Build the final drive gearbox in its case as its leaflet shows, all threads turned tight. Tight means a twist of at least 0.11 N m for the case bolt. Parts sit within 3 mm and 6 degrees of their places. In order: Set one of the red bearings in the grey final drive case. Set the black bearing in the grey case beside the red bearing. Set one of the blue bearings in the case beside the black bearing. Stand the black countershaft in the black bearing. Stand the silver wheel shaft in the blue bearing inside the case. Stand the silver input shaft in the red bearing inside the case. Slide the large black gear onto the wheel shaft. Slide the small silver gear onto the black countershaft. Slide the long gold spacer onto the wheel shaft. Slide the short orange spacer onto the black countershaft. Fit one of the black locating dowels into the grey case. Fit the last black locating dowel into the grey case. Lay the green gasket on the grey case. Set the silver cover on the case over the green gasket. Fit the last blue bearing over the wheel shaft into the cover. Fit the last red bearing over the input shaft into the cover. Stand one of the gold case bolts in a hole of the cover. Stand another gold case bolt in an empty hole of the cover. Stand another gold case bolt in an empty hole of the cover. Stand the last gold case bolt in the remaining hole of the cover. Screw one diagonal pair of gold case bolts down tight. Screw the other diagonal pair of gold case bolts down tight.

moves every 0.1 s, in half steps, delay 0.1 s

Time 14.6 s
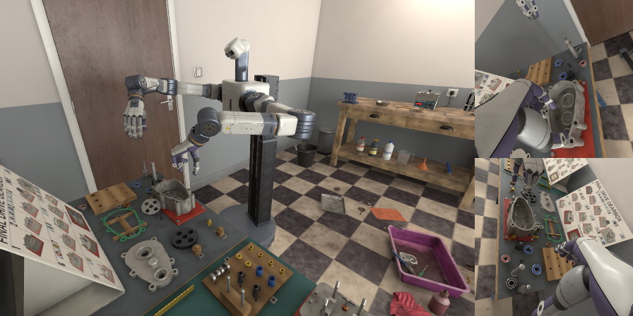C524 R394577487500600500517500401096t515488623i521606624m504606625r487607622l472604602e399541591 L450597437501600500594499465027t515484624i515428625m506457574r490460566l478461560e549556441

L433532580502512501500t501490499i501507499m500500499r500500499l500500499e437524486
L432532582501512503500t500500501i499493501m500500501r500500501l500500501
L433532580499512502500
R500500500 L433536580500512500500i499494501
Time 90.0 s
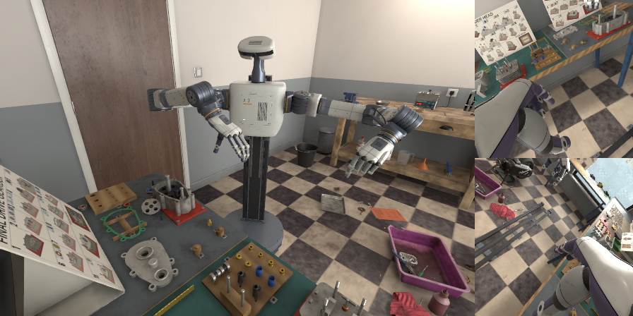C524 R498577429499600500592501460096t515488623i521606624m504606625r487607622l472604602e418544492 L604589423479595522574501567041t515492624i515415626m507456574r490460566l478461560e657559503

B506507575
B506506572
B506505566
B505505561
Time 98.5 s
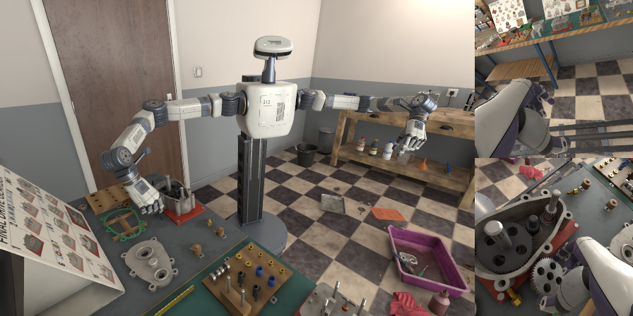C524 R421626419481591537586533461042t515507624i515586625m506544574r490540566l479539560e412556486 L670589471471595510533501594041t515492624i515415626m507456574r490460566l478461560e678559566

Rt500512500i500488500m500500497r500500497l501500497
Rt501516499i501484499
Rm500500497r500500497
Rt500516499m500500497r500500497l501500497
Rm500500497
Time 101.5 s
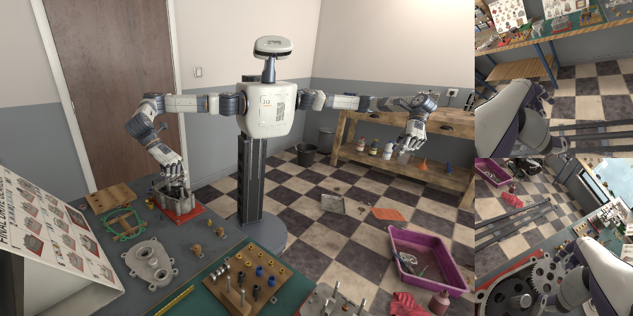C524 R442603429501600499594499465041t514509624i515584625m506545563r490543556l478542551e403551515 L670589471471595510533501594041t515492624i515415626m507456574r490460566l478461560e678559566

R501500496511500495500
R501500496513500495500
R499498497513500495500
R501498498511500495500
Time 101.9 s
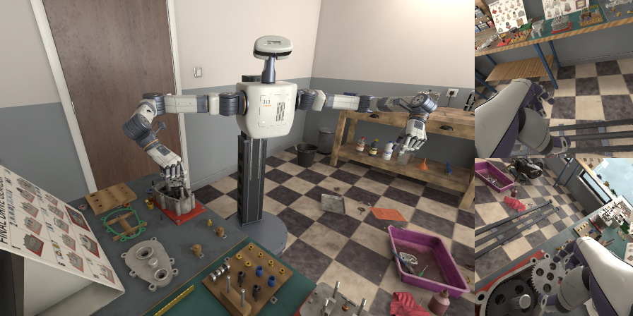C524 R442604429503600505593499465041t514509624i515584625m506545563r490543556l478542551e404552512 L669589471471595510533501594041t515492624i515415626m507456574r490460566l478461560e678559566

R499498497511500495500
R499500497513500495500t502516499
R499500497513500495500
R501506498
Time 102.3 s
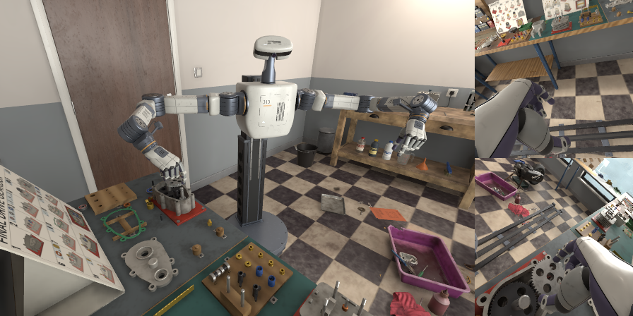C524 R442603429508599515593498464041t514509624i515584625m506545563r490543556l478542551e405552506 L669589471471595510533501594041t515492624i515415626m507456574r490460566l478461560e678559566

R500512500
R499520502
R500528500
R500534500
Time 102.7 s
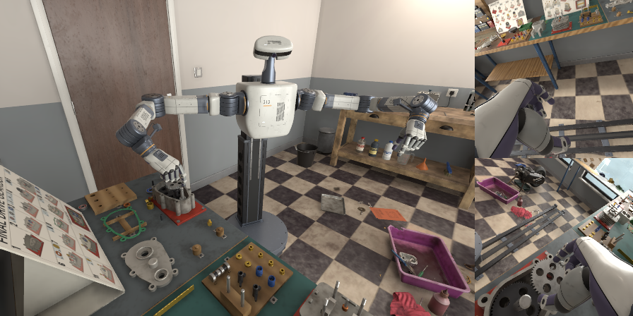C524 R442607429508598517593498464041t515509624i515584625m506545563r490543556l478542551e405552506 L670589471471595510533501594041t515492624i515415626m507456574r490460566l478461560e678559566

R500536500
R500534500
R502530501
R502522501
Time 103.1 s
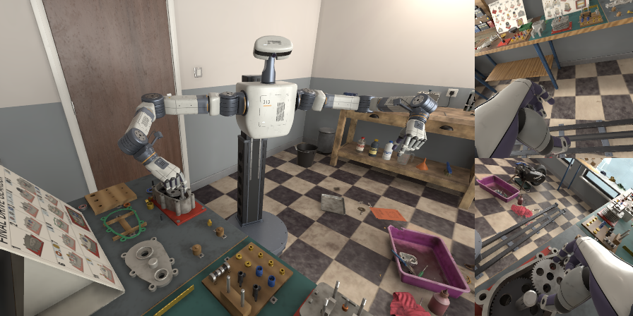C524 R442614429508598517593498464041t515509624i515584625m506545563r490543556l478542551e405552504 L670589471471595510533501594041t515492624i515415626m507456574r490460566l478461560e678559566

R500514500
R500506500
R500502500
hold
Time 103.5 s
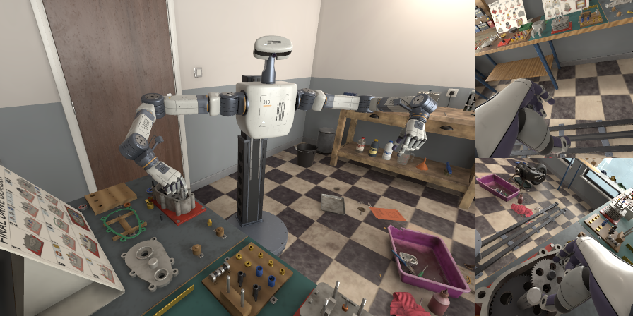C524 R442617429508598517593498464041t515509624i515584625m506545563r490543556l478542551e405552504 L669589471471595510533501594041t515492624i515415626m507456574r490460566l478461560e678559566

hold
Rt500508500i500492500
Rt500501500i500499500
Rt500498500i500502500
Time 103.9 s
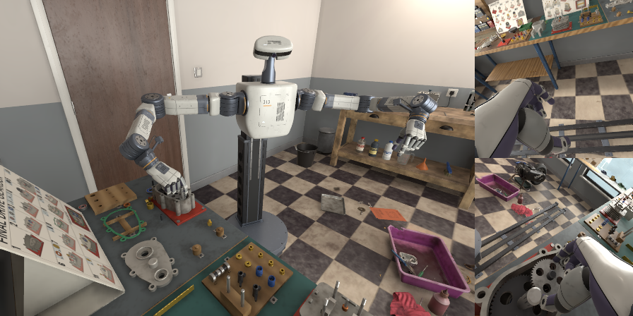C524 R442617429508598517593498464042t515508624i515585625m506545563r490543556l478542551e405552504 L670589471471595510533501594041t515492624i515415626m507456574r490460566l478461560e678559566

Rt500497500i500503500
hold
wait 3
R500496500
R500486500
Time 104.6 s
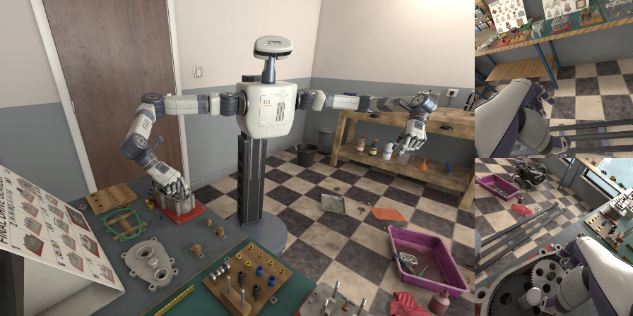C524 R442617429508598517593498464046t515505625i515588626m506545563r490543556l478542551e405552504 L670589471471595510533501594041t515492624i515415626m507456574r490460566l478461560e678559566

R500474500m500499502r500499502l500499501
R500464500m500499506r500498503l500498504
R500454500r500498507l500499503
R500442500m500500506r500500505l501499505
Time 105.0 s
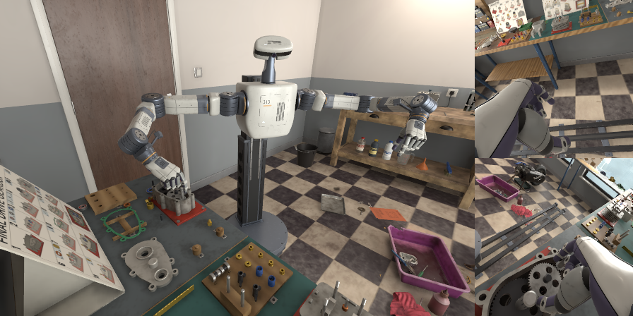C524 R442611429508598517593498464046t515505625i515588626m506544566r490542558l478540553e405552505 L670589471471595510533501594041t515492624i515415626m507456574r490460566l478461560e678559566

R500440500m500500506r500499503
R500446500r500500502l500500503
R500460500m500500503r500500502l500500502
Rr500500502l500500502
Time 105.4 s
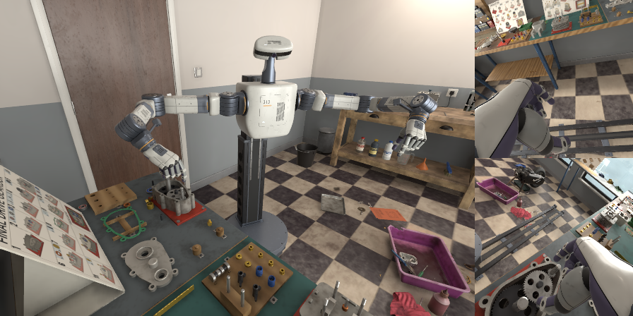C524 R442599429508598517593498464046t515505624i515588626m506544573r490541563l478540557e405551506 L670589471471595510533501594041t515492624i515415626m507456574r490460566l478461560e678559566

R500496500m500500501r500500502
hold
Rr500499501
R488504499503502499500t500511500i500489500r500499501l501499501
R467510495506502499500
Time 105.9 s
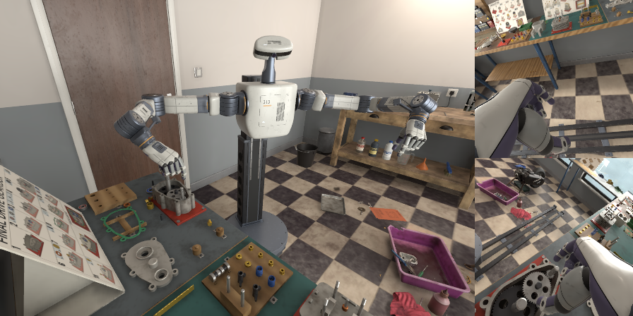C524 R442598429508598517593498464046t515505624i515588626m506544574r490541565l478540559e405551506 L670589471471595510533501594041t515492624i515415626m507456574r490460566l478461560e678559566

R442518489509504497500t500510500i500489500
R424524487511506495500t500509500
R415536486512508496500t500507500i500494500
R419550488513508495500t500501499i500494499
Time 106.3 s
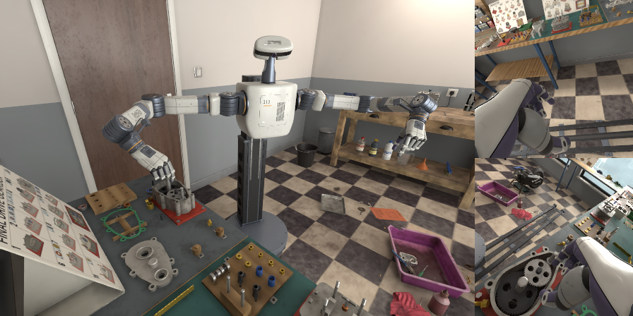C524 R430602427512597523592498461026t515519625i515575626m506544574r490540566l479539560e406552501 L670589471471595510533501594041t515492624i515415626m507456574r490460566l478461560e678559566

R435560489513506495500t501510498i502484497m500500498r500500498l500501498
R457564492511506498500t500504499i500495499m500500499r500500499l500501500
R477562494508504498500t501511498i501491498m500500498r500500498l500500498
R489554498506504499500t500497501i499508502m500500501r500500501l500500501
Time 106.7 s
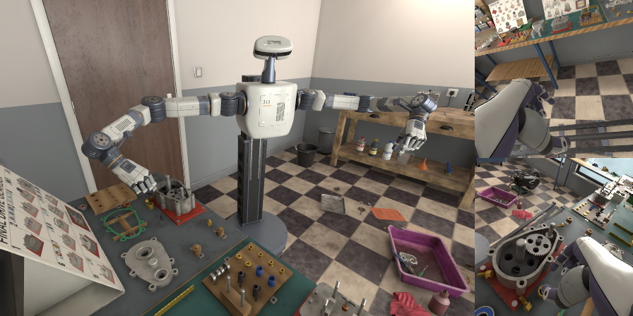C524 R418613425516594530590499456013t515525623i516563624m506544573r490540565l479539559e409554494 L669589471471595510533501594041t515492624i515415626m507456574r490460566l478461560e678559566

R497536501504502501500
R500516500m500500502
R500504500500500500500
R500500500
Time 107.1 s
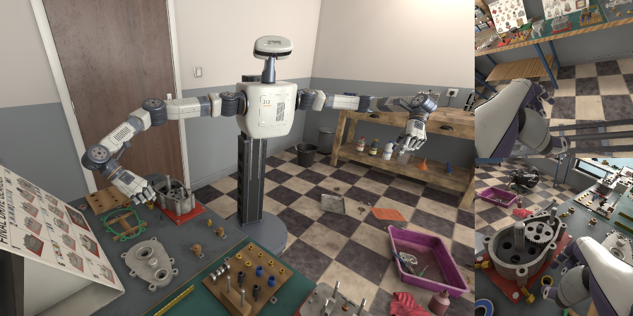C524 R417621425517593533589500455019t515523624i515571626m506544574r490540566l479539559e411556490 L670589471471595510533501594041t515492624i515415626m507456574r490460566l478461560e678559566

hold
R500506500
R500520500
R500530500
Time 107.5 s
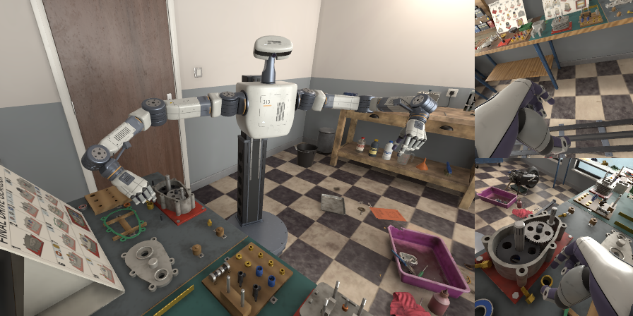C524 R417621425517593533589500455020t515523624i515571626m506543574r490540566l479539560e411556490 L670589471471595510533501594041t515492624i515415626m507456574r490460566l478461560e678559566

R500530500
R499526502
R499518502
R500512500
